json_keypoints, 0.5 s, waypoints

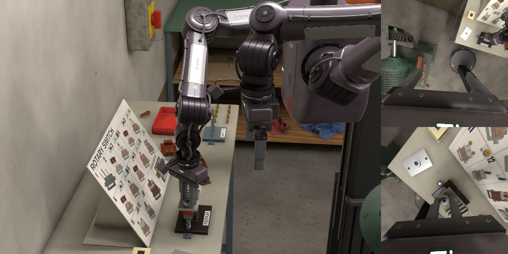R 418 91 113, 1 -1 -100, 67 -74 1, 25. L 285 387 446, 0 0 -100, 0 -100 0, 110. Base. Camera 467 1434 1068, -4 -88 -47, -100 5 -2
{"right": {"points": [417.4, 92.4, 232.9, 403.1, 108.0, 112.7, 433.0, 75.0, 113.2]}, "left": {"points": [285.0, 387.6, 565.7, 284.9, 322.4, 445.8, 284.8, 452.4, 445.5]}, "base": [0.0, 0.0, 0.000]}

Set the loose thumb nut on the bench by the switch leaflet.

{"right": {"points": [417.7, 92.1, 233.3, 410.2, 98.4, 113.3, 426.2, 86.2, 113.4]}, "left": {"points": [286.2, 387.5, 565.6, 286.1, 322.3, 445.7, 286.0, 452.3, 445.5]}, "base": [0.2, 0.2, 0.001]}
